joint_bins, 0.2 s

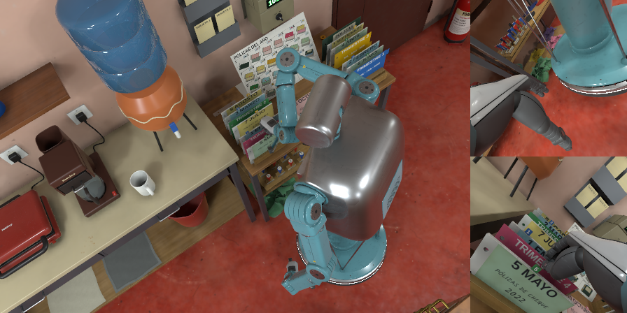R joints 109 8 -121 129 50 -109 151, 432 -96 879, 28 -13 -95, 85 -42 31, 0, tips 17 50 119, 21 61 127, 4 62 126. L joints -16 14 9 51 83 -40 -128, 104 322 407, -8 12 -99, -57 81 14, 96, tips 15 12 123, 21 -106 124, 4 -106 125. Torso joints 243. Base. Camera -131 630 2327, 37 -33 -87, -85 -51 -17

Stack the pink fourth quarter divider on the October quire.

136 132 141 134 139 124 121 0 128 128 128 128 128 128 128 128 128 128 128 128 128 128 128 128 255 128 128 128 128 128 128 128 128 128 128 128 128 128
